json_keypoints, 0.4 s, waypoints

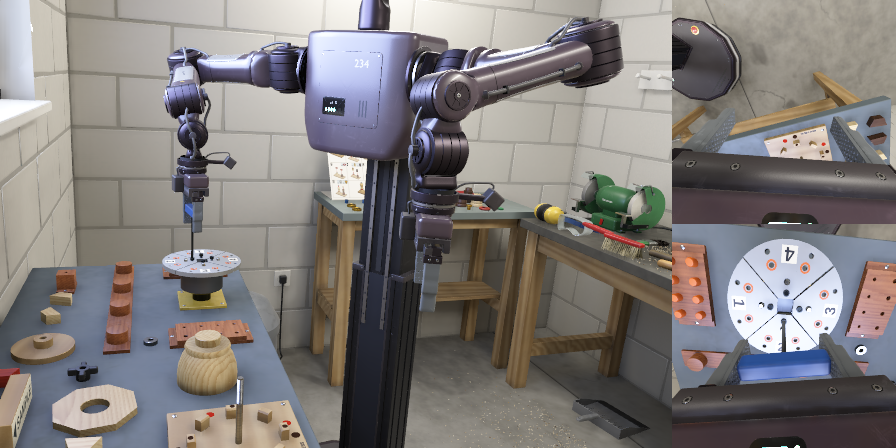R 317 -293 199, 0 1 -100, 44 90 1, 79. L 439 380 253, 0 0 -100, 84 54 0, 110. Base. Camera 1192 745 552, -79 -56 -25, -59 80 7
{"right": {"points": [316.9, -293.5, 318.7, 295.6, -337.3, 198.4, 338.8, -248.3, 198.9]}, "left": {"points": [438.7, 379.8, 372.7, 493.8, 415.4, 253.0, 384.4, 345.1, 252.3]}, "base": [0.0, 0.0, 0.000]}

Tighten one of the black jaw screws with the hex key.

{"right": {"points": [316.5, -293.2, 326.2, 305.9, -335.7, 205.9, 328.8, -249.4, 206.5]}, "left": {"points": [438.7, 379.8, 372.8, 493.9, 415.2, 253.1, 384.5, 344.9, 252.5]}, "base": [0.1, 0.0, 0.000]}
